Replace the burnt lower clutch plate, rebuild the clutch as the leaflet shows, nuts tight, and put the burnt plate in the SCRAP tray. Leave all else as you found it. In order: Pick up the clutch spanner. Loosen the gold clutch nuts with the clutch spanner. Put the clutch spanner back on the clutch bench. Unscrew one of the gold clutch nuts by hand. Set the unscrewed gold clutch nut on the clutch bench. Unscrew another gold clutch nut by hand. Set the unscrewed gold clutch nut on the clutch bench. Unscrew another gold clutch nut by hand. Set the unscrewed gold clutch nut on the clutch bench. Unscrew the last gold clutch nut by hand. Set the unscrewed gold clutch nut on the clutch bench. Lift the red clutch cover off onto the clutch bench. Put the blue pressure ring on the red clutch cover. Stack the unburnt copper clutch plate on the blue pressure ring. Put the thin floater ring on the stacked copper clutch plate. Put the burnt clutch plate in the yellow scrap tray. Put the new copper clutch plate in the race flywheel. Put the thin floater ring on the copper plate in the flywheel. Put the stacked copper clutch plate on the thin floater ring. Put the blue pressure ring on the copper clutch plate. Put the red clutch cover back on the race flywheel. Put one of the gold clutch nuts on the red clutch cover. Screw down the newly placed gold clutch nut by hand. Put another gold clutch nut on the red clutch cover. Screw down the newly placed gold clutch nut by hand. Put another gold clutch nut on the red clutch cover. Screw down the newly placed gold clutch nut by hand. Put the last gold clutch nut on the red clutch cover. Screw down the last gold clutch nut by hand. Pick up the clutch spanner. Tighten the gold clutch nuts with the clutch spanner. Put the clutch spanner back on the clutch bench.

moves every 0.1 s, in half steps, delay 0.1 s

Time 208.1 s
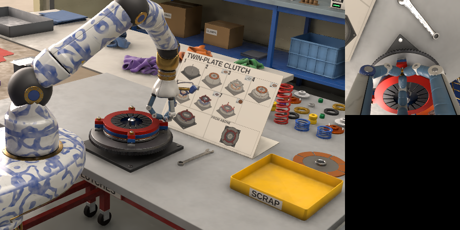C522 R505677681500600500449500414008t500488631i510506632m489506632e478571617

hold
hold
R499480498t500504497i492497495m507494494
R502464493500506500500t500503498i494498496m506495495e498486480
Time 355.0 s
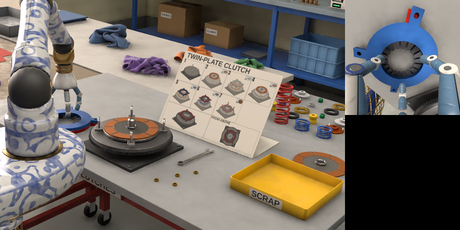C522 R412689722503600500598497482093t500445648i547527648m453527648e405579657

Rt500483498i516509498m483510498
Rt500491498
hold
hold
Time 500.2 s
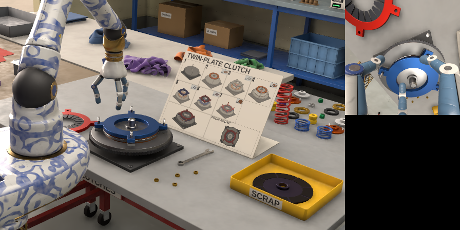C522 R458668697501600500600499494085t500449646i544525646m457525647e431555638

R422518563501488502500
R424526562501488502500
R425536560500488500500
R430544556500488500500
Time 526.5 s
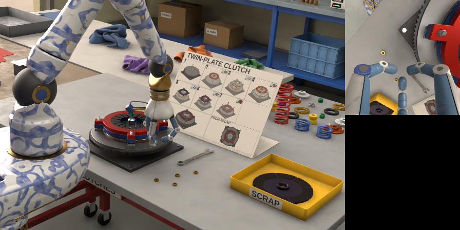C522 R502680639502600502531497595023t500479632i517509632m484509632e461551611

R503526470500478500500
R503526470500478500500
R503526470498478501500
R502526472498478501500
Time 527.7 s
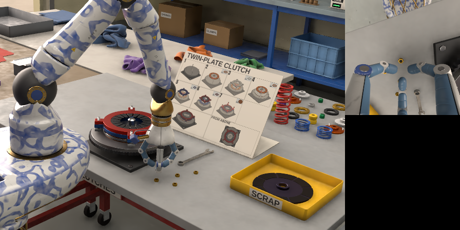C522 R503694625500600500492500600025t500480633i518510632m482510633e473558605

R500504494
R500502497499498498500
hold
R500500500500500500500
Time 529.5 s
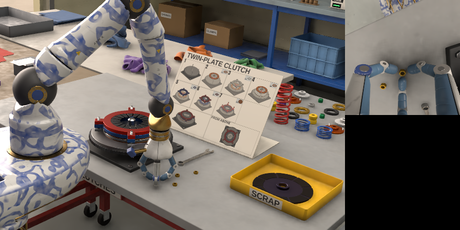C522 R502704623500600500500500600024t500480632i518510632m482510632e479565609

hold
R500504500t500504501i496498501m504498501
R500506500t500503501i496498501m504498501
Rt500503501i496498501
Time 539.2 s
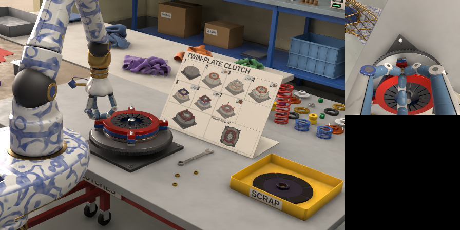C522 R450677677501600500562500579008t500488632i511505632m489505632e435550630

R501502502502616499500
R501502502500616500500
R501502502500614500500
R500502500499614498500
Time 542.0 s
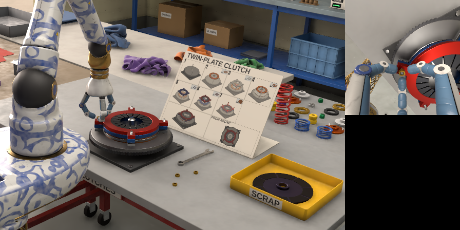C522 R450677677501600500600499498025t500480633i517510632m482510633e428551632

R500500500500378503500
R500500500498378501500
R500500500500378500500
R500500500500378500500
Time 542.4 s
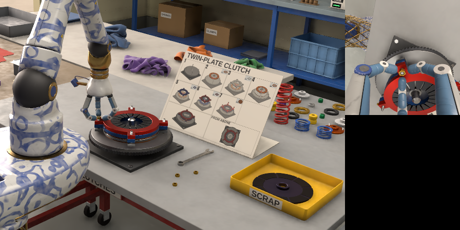C522 R450678677501600500564500577025t500480633i517510632m482510633e434550630

R502500499498378501500
R500500500498376501500
R500500500500378503500
R500502500501378502500
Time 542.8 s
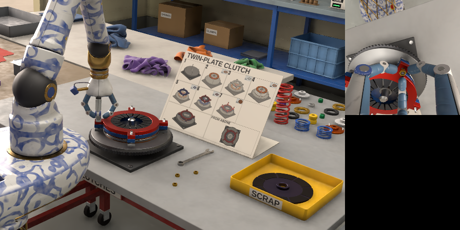C522 R450678677501600500480500598025t500480633i517510632m482510633e441551628

R500502500501376502500
R500500500500376500500
R500500500500378500500
R500500500500378500500
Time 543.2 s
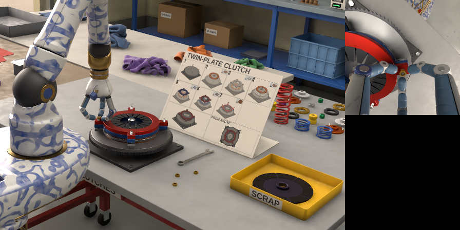C522 R450678677501600500411500545025t500480633i517510632m482510633e449552626

R500500500500378500500
R499500498500378500500t500504500i498499500m503499500
R500500500500378500500t500506500i496498500m505498500
R502500499498376501500
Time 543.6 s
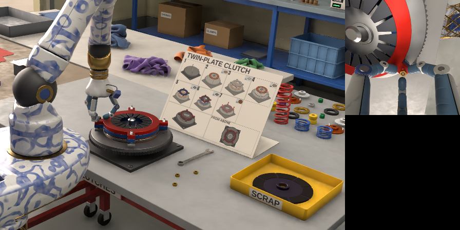C522 R450678677501600500409501459024t500481633i517510632m482510633e456554624

R500500500498376501500t500504500i496497500m505497500
R500500500501386502500t500504500i496497500m505497500
R500500500501428502500t500504500i496497500m505497500
R502500499500472500500t500500499i499500500m501499499
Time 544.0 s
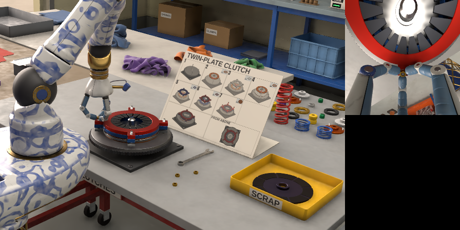C522 R450678677501600500473500404012t500487633i513507633m487507633e465558621

Rt500501498i498499498m504498496
Rt500503497i495497496m507497494
R500500500500510500500t500505497i494496495m509496494
R500500500500552500500m508496495
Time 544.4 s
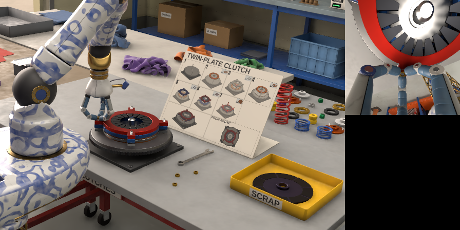C522 R450678677501600500486500401010t500487632i511506632m488506633e466559621

R500500500500596500500t500503498i497498498m505497497
R502498499500618500500
R502498499500622500500t500503498i496498497m506497496
R500498500500622500500t500504498i495498497
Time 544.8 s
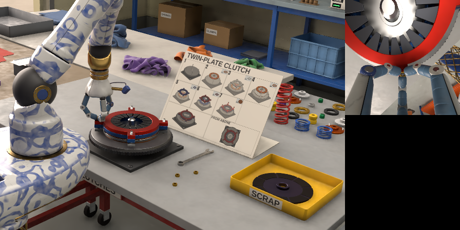C522 R450678677500600500434500425009t500488632i511506632m489506633e461556623

R500498500500622500500i494497496m507496495
R500498500499624498500
R500498500499624498500
R500498500499622498500
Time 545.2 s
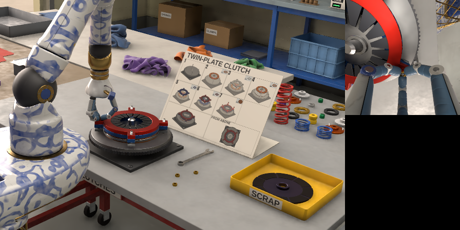C522 R450678677500600500400500505009t500488632i511506632m489506632e453553625

R500498500500622500500
R500498500500624500500
R500498500500622500500
R500498500499622498500
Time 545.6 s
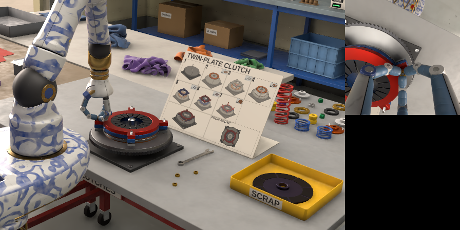C522 R450678677500600500442500581009t500488632i511506632m489506632e445551627

R500498500499622498500
R500498500500622500500
R501498502500622500500
R501498502499622498500
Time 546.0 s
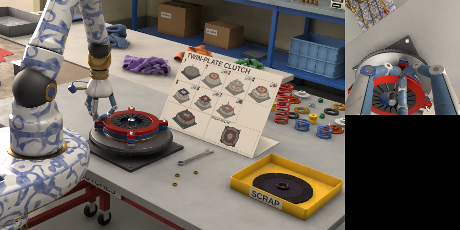C522 R450678677500600500527500596009t500488632i511506632m489506632e438551629

R500498500499624498500
R500498500502624499500
R500498500502622499500
R501498502499622498500
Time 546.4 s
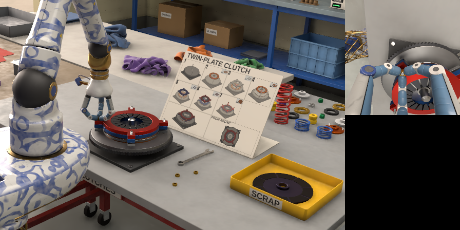C522 R450678677500600500592500539009t500488633i511505631m489506632e431551631

R501498502499622498500
R502498499499622498500t500505496i494498497m506496496
R502498499500622500500
R502498499500624500500
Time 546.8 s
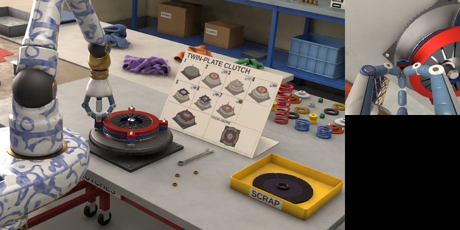C522 R450678677500600500588500453009t500488632i511506632m489506632e424551634

R502498499499624498500t500504498i496498498m505497497
R500498500499622498500t500501499i499499499m502499499
R500498500500614497500t500499500i501500500m500501500
R500498500502572499500i501501500m499501500
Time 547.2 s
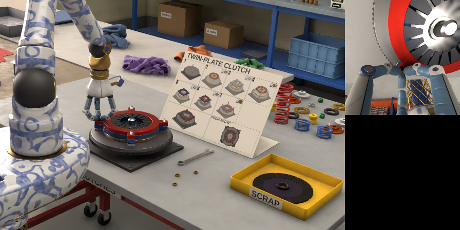C522 R450678677500600500518500402009t500487632i511506632m488506633e417553636

R500500500500520500500t500498500i502501499m499501499
R502500499498454501500t500497500i502501499m498500499
R502500499500404500500t500494500i505503500m495502499
R500500500500382500500m495503500
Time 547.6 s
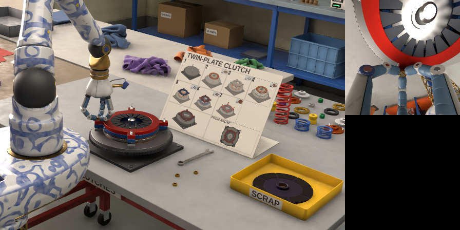C522 R450678677500600500499500400014t500485633i513507632m487507633e415554637

R500500500500378500500m497503500
R500498500501376502500
R500498500501376502500t500499500i501501500
R500500500500376500500
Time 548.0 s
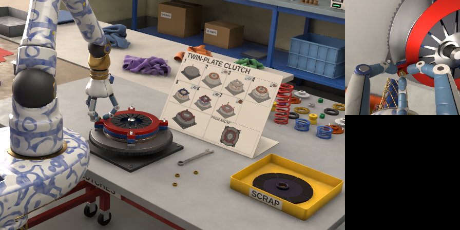C522 R450678677501600500576500436024t500480632i517509632m482510633e423552634

R500500500500378500500
R500500500498378501500
R500500500500378503500
R500500500500378503500
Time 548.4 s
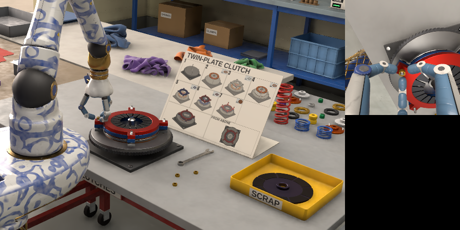C522 R450678677501600500598499520025t500480632i518510632m482510633e429551632

R502498499500378500500
R500498500500378500500
R500500500500378503500
R500500500500378503500
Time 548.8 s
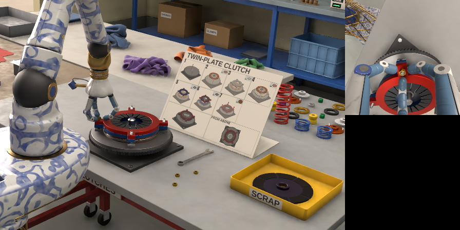C522 R450678677501600500546499589025t500479632i518510632m482510633e436550630

R500500500500378500500
R500500500500376500500
R500500500500376500500
R500500500501378502500
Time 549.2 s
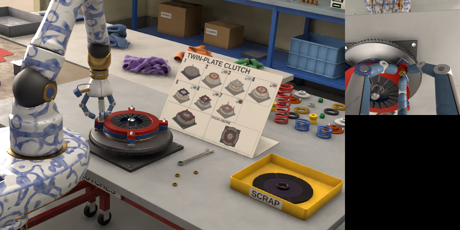C522 R450678677501600500459500591025t500479632i518510632m482510633e443551628

R499500498501378502500
R500500500500378500500
R500500500500376500500
R500500500500378500500
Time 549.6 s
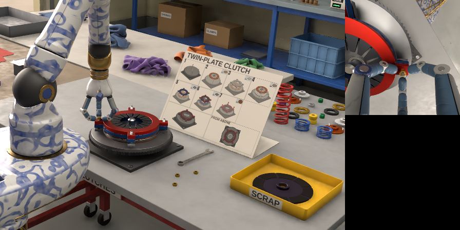C522 R450678677500600500403500525025t500479632i518510632m482510633e451553625

R502500499500378500500t500503500i498499500m502498500
R500498500500378500500t500505500i496498500m504497500
R500500500500376500500t500505500m504497500
R500500500501376502500t500504500i496498500m505498500
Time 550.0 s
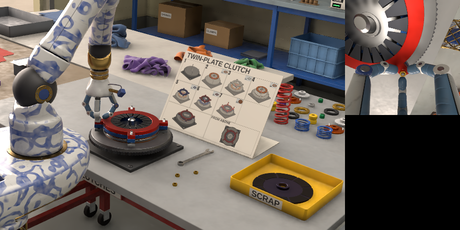C522 R450678677501600500420501440021t500482632i516509632m484509633e459555623

R500500500500386503500t500504500i496498500m505498500
R502500499500428500500t500504500i496498500m505498500
Rt500504500i496497500m500500499
R500500500500496500500t500500499i499499499m503498497
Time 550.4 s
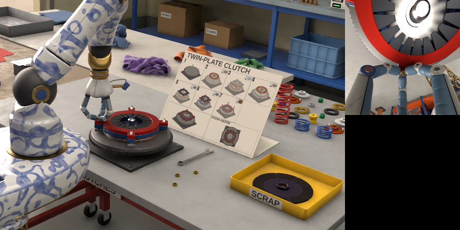C522 R450678677500600500483500401011t500487633i512507633m488507634e467559621

Rt500502497i497498496m506496495
Ri496498496
R500500500500510500500
R500498500500550500500
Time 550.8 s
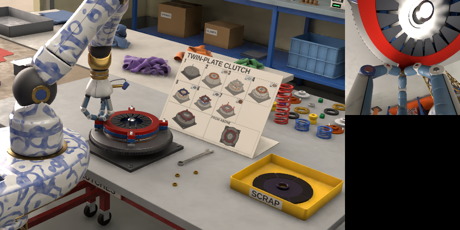C522 R450678677500600500485500401010t500487632i511506631m488507633e467559621

R500498500500594500500i497498498
R500500500500618500500
R500498500500624500500t500503498i496498497m506496496
R500498500499624498500i495498497m507496496
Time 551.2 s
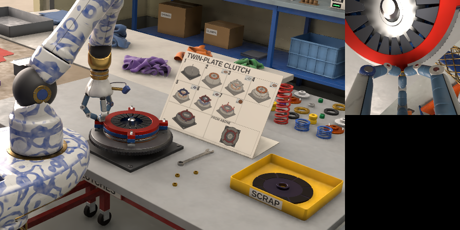C522 R450678677500600500434500425010t500487631i511506631m489506632e461556622

R500498500499624498500t500504498m507496495
R500498500500622500500
R502500499500622500500i494497496
R502500499499622498500
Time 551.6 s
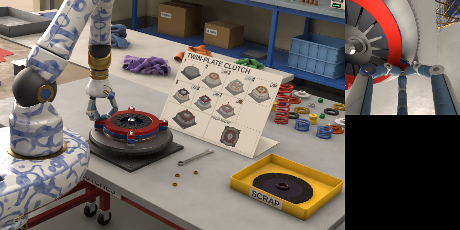C522 R450678677500600500400500505009t500488631i511506632m489506632e453553625

R500498500499622498500
R500498500500622500500
R500500500500622500500
R500500500500622500500
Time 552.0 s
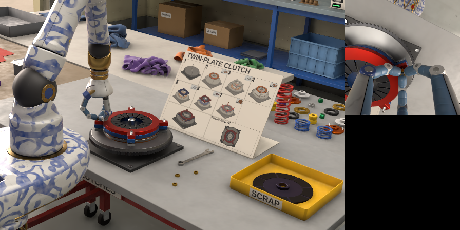C522 R450678677500600500441500581009t500488631i511507631m489506632e445551627

R500498500500622500500
R500498500500624500500
R500500500499624498500
R500500500499622498500
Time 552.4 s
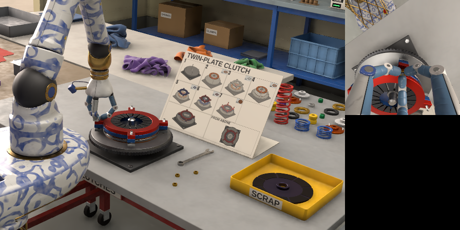C522 R450678677500600500527500596009t500488632i511506631m489506632e438551629

R500500500500622500500
R500500500500622500500
R500498500499624498500
R501498502499622498500
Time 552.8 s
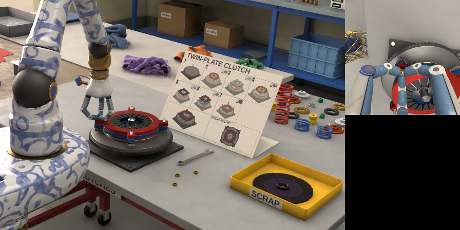C522 R450678677500600500592500539008t500488632i511506631m489506632e432551631

R500500500499622498500
R502500499502622499500
R500500500502624499500
R500500500499624498500
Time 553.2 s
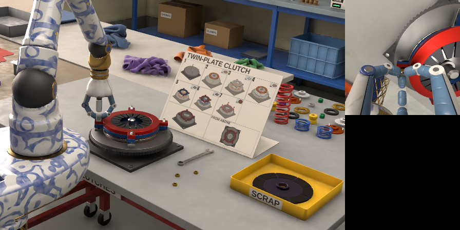C522 R450678677500600500588500453008t500488632i510506631m489505632e425551634

R500500500499622498500t500503498i497498498m505498497
R501500502499622498500t500501499i499499499m502499499
R501500502500614500500t500499500i501500500m499500500
R501500502500574500500t500498500i501501500m499500500
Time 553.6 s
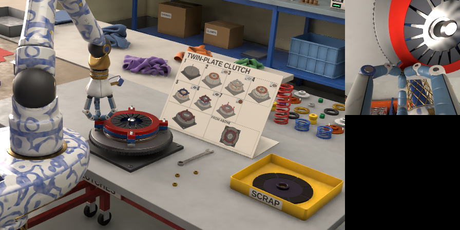C522 R450678677500600500518500402008t500488632i510506631m489506632e417553636

R502500499500520500500t500497500i502501500m498500500
R502500499500454500500t500497500i502501500m498501499
R500500500500404500500t500495500i505503500m495503499
R500500500500382500500t500495501i505503501m495504500
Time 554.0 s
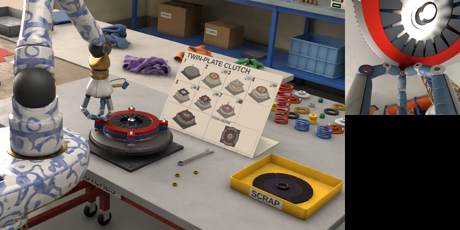C522 R450678677500600500499500400013t500485632i512507631m487507632e416554637

R500500500500376500500
R500500500500376500500
R500498500501378502500
R500500500501378502500
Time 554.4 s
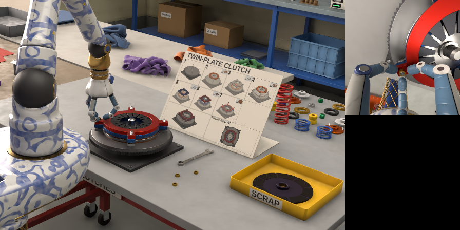C522 R450678677501600500577499436024t500480632i517510632m482510632e422552634

R500500500501378502500
R500500500500376500500
R500498500498376501500
R500498500498378501500
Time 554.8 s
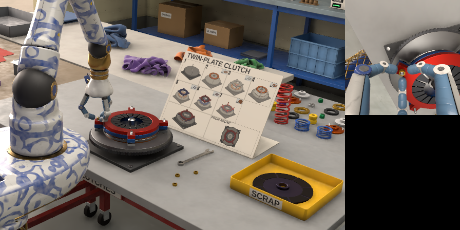C522 R450678677501600501598499520024t500480633i517510632m482510632e430551632

R502500499501378502500i501500501
R502500499501378502500
R500500500498378501500
R500500500498378501500
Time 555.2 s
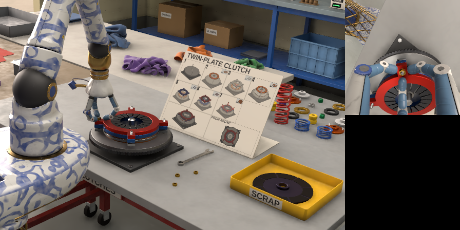C522 R450678677500600501546499589025t500480633i518510633m482510632e437550630

R500500500501378502500
R500500500501376502500
R500500500500376500500
R500500500500378500500
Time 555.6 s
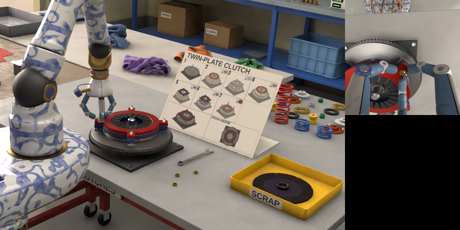C522 R450678677500600500459500591025t500480633i518510633m482510632e444551628

R499500498500378500500
R499500498500378500500
R500500500501378502500
R500500500501376502500
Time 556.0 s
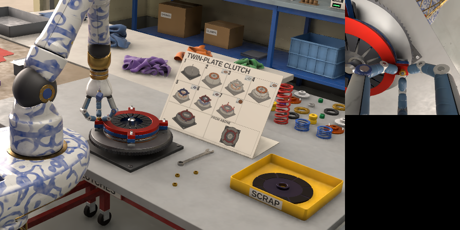C522 R450678677501600500403501525025t500480633i518510633m482510632e451553625

R500500500500376500500t500503500i497499500m502499501
R500498500500378500500t500505500i495498500m504498501
R502500499500378500500i495497500m504498500
R502500499501378502500t500504500i495497500m505497500
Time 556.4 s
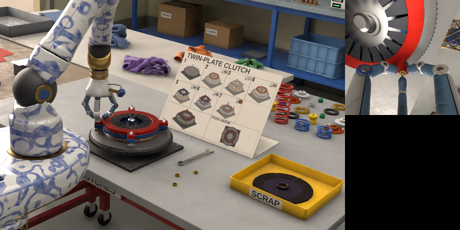C522 R450678677501600500420500440021t500482633i516509633m483510633e459555623

R500500500501386502500t500504500i495497500m505497500
R500500500500426500500t500504500i495497500
R500500500500472500500t500499500i499499499m501499499
Rt500501499i497498497m504498497
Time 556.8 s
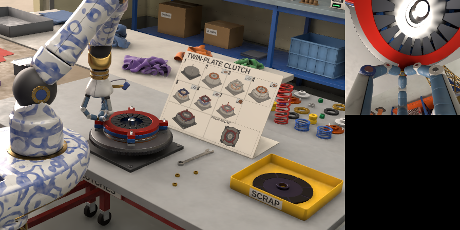C522 R450678677500600500483500401010t500487633i511506634m488507634e467559621

Rt500503497i494496495m506497495
R500500500500510500500t500505496i493496494m507496494
R500500500500550500500t500503498i495497496m506497496
R498500501500594500500t500502499i496498497m504498497
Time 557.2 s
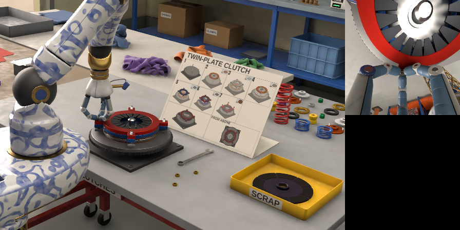C522 R450678677500600500483500401009t500487632i510506632m489506632e467559621

R498500501499618498500i496497497m505498497
R500500500499624498500i495497496
R500498500500624500500t500503498i494496495m506497496
R500498500500624500500i493496495
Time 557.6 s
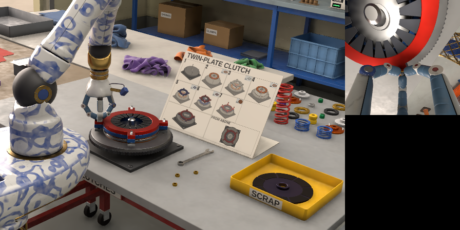C522 R450678677500600500419500441009t500487631i511506632m489507632e459555623

R501500502499622498500
R501500502499622498500
R501500502500622500500
R501500502500624500500
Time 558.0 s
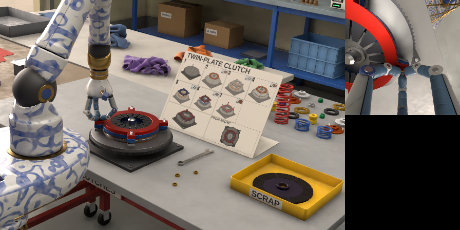C522 R450678677501600500404500526009t500488631i510506632m489506632e451553625

R501500502500622500500
R503500500499624498500m505497497
R502500499499624498500
R502500499500624500500
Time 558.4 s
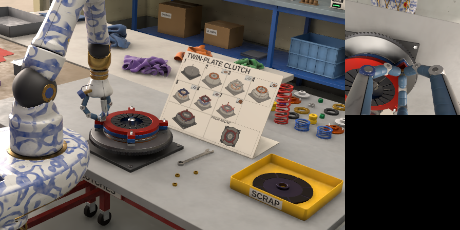C522 R450678677500600500461500592008t500487631i510506632m489506631e443551628

R502500499500622500500
R502500499500622500500
R502500499500622500500
R502500499500624500500
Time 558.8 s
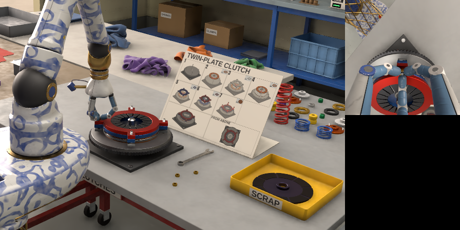C522 R450678677500600500547500588008t500487631i510506632m489506632e436550630

R500500500499624498500
R500500500499622498500
R500500500500622500500
R500500500500622500500
